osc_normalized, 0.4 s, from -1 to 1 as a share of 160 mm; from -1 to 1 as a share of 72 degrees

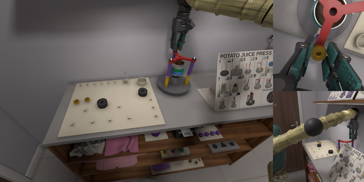R 851 -276 239, 0 1 -100, -14 99 1, 26. Base. Head -3 41. Camera 134 -5 526, 75 -4 -66, -5 -100 0

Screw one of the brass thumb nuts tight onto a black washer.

[0.000, 0.000, 0.000, -0.005, 0.006, -0.634, 0.70, 0.000, 0.000, 0.000, 0.000, 0.000]
